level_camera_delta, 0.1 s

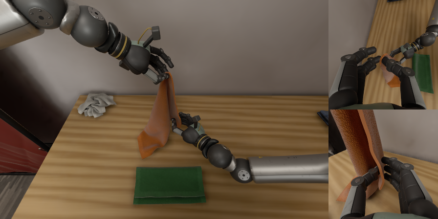R 55 519 392, -55 22 80, 82 1 57, 2, tips 0 -11 146, 23 5 147, 0 9 148, -23 5 147. L 2 276 390, 69 68 25, 9 26 -96, 0, tips 0 5 142, 23 -24 147, 0 -11 148, -23 -24 147. Base. Head 0 49. Camera 1444, 0 75 66, 100 0 0

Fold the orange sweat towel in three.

R500500500500500500498t500508497i500495499m500494498r500495499 L500500500500500500501t500486492i500500500m500516493r500500500 B500500500 E500501
